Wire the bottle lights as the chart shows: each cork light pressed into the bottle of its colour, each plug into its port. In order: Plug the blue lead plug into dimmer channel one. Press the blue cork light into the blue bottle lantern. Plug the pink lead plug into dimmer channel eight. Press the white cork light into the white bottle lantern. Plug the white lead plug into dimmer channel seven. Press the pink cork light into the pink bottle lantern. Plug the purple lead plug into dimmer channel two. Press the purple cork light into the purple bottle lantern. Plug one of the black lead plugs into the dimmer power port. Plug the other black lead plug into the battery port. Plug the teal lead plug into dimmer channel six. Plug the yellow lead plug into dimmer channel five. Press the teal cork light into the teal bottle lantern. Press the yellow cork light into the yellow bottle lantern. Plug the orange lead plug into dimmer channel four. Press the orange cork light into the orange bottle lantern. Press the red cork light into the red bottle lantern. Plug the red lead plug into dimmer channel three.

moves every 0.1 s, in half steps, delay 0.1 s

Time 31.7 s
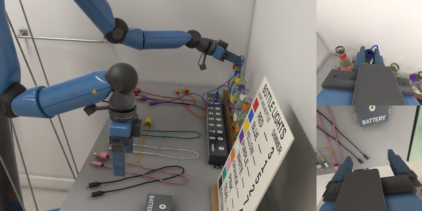C526 R486632441500600500488500401094e412596458 L598614607592540506506500400023e468579582

L496538500
L496530500
hold
L496522500
L498510500500502504500
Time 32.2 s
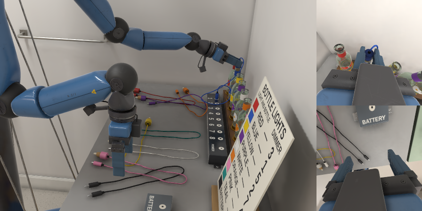C526 R486632441500600500488500401094e412596458 L598617607591540506506500400023e469579582

L500498500500502502500
L500496502500500500500
hold
hold
hold
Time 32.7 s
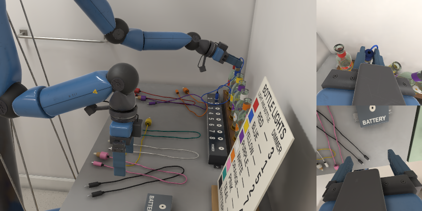C526 R487632441500600500488500401094e412596458 L598617607591540505506500400023e468579582

L500496502500500500518
hold
hold
hold
hold
hold
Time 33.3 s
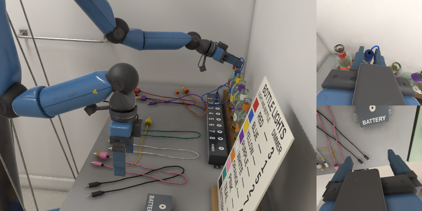C526 R487632441500600500488500401094e412596458 L598616608591540505506500400041e468579582

L496500496
L472494496
L444490495500500504500
L418490494501500512500
L403492493499500518500
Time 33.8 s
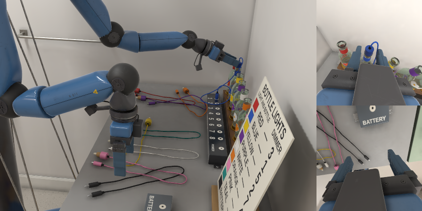C526 R487632441500600500488500401094e412596458 L589615607590543505506500400041e457586580

L401504485497500526500
L407514475498502532500
L413522455498504534500
L422526436498506534500
L430528424500506534500
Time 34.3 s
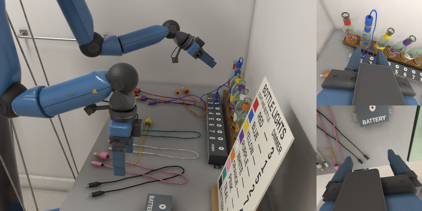C526 R487632441500600500488500401094e412596458 L563617599576565503504500400041e442593574

L434528419500506532500
L435528415500508530500
L437528415500508528500
L439528415500508528500
L439530415500508530500
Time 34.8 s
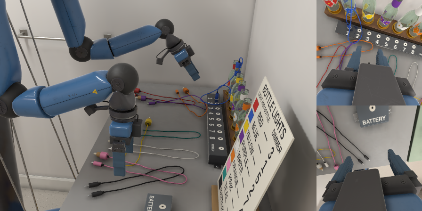C526 R487632441500600500488500401094e412596458 L545625577554584499498501400041e435595569

L437528415500508530500
L435526415502508530500
L435528415502508530500
L437526415502508530500
L437526415502508530500
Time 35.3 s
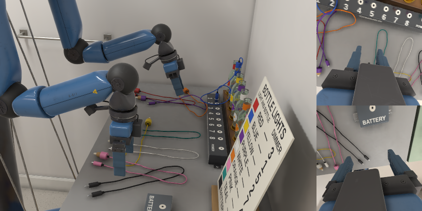C526 R487632441500600500488500401094e412596458 L527632554530595498491500400041e433595565

L437526415502508530500
L437526415502508530500
L437524415504508528500
L435524415504506528500
L435522415504506530500
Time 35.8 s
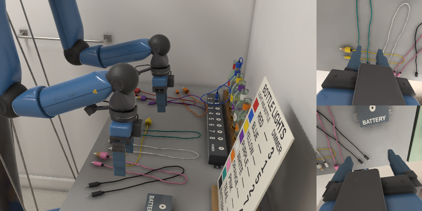C526 R487632441500600500488500401094e412596458 L510639531503600500484501401041e435594559

L435522417504508530500
L435522417504508530500
L435522417504508530500
L437520417504508530500
L437520417506506528500
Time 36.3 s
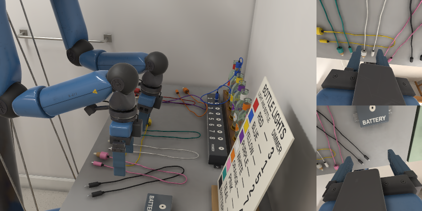C526 R487632441500600500488500401094e412596458 L492646509476597506477501403041e441592550

L437520417506506528500
L440518423505506526500
L446516433505506524500
L457512446503504520500
L470508460501502514500
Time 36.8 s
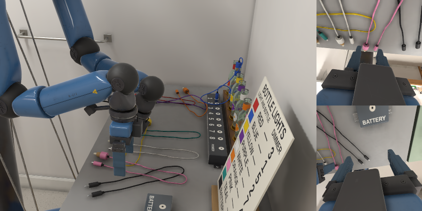C526 R487632441500600500488500401094e412596458 L476651489455588514472501404041e448585535

L485504477500502508500
hold
hold
hold
L484512505498500498490
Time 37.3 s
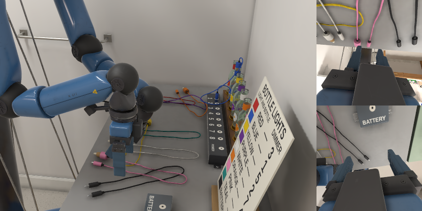C526 R487632441500600500488500401094e412596458 L474652485451586515471500404041e449583533

L468524510
L457536512500502498500
L453542513
L459546512
L474542509
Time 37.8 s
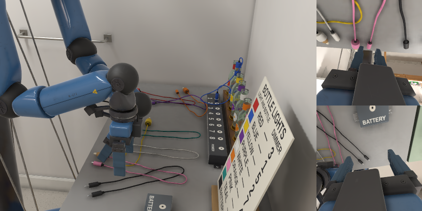C526 R487632441500600500488500401094e412596458 L464660488452586515470500405031e442588537

L486532505500502502500
L496518500
L500508498
hold
hold
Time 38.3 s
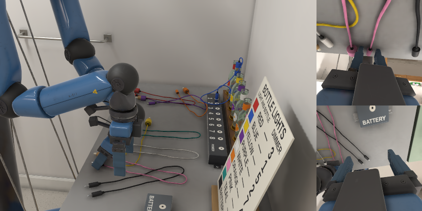C526 R487632441500600500488500401094e412596458 L461666488451586516469500405031e442587537

L500502500500498500469
hold
hold
hold
hold
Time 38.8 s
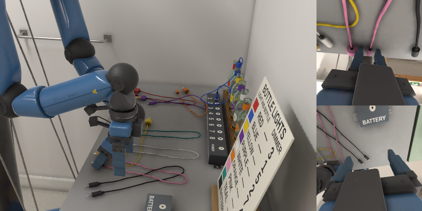C526 R487632441500600500488500401094e412596458 L461666488451586516469500405022e442587537

hold
hold
hold
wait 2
L510474503498496494500
L522444507495490488500
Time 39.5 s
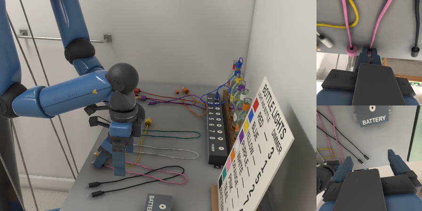C526 R487632441500600500488500401094e412596458 L462664488453587514471500404013e441589538

L539424512495486480500
L555420517495486474500
L573428524494488470500
L588444531494490466500
L598462537496492464500
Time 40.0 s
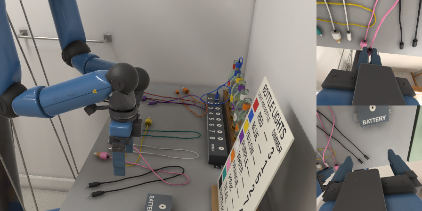C526 R487632441500600500488500401094e412596458 L479645494475597504482499402013e437592548

L604476538496496464500
L608482538494498462500
L610484540494498460500
L608484542496498462500
L608484542496498462500
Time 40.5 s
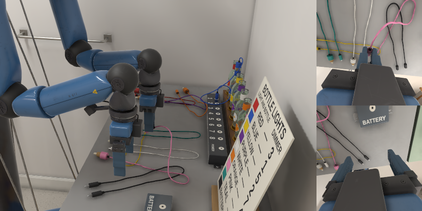C526 R487632441500600500488500401094e412596458 L508640505509600498485500401013e439593552

L610482540496498460500
L608482540496496460500
L608482540496496462500
L610484540496498462500
L610488536496498462500
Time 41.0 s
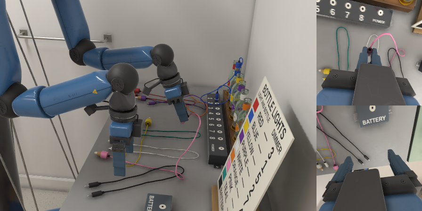C526 R487632441500600500488500401094e412596458 L538636515543590495487500401013e442592554

L610496532496498464500
L601510521496500470500
L589520509497500476500
L568524500497500482500
L548522497499500488500
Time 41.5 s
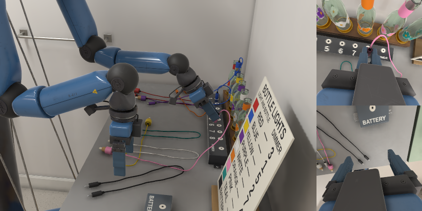C526 R487632441500600500488500401094e412596458 L564639520563577492488500401013e452588553

L524512497500500494500
L508502498
L500500500
hold
hold
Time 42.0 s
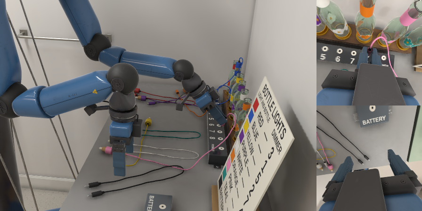C526 R487632441500600500488500401094e412596458 L567641520565575492488500401013e454587553

hold
hold
hold
L498500500500500498500
L498510500499500488500
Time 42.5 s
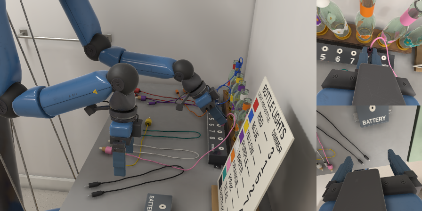C526 R487632441500600500488500401094e412596458 L567641520566575492488500401013e454587553

L498520500499500478500
L498526500496500472500
L498526500496500470500
L496524500496500470500
L494520500497500474500
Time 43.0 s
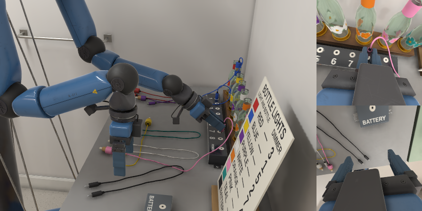C526 R487632441500600500488500401094e412596458 L567648520582556490488500401013e448590554

L494520498497500486500
L498518498
L500514500
L500514500
L500512500500500502500
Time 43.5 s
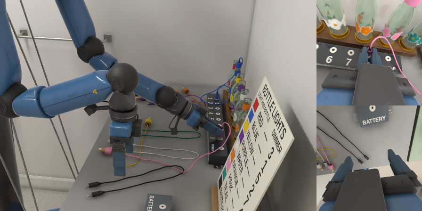C526 R487632441500600500488500401094e412596458 L566652519586551490488500401013e448590554

L498512502
hold
hold
L496516502502500504500
L496522502502500506500
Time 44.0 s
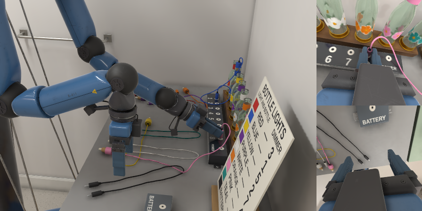C526 R487632441500600500488500401094e412596458 L566653519586551490488500401013e449590554

L494526502
L494530502
L494532502500500508500
L496522502
L498510502500498504500
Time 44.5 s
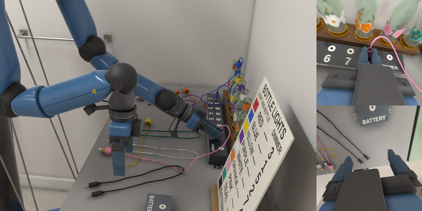C526 R486632441500600500488500401094e412596458 L566654519585551489488500401013e450589553

L500498502500498500500
L500496500500500500500
hold
hold
hold
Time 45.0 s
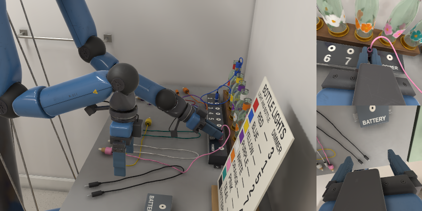C526 R487632441500600500488500401094e412596458 L566654519585551490488500401013e449590553

L500500500
hold
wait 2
L500500500500500500533
hold
hold
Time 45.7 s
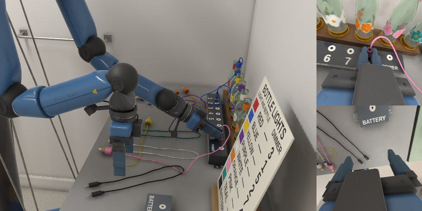C526 R487632441500600500488500401094e412596458 L566654519585551490488500401013e450589553

hold
hold
hold
L498498500
L484486503
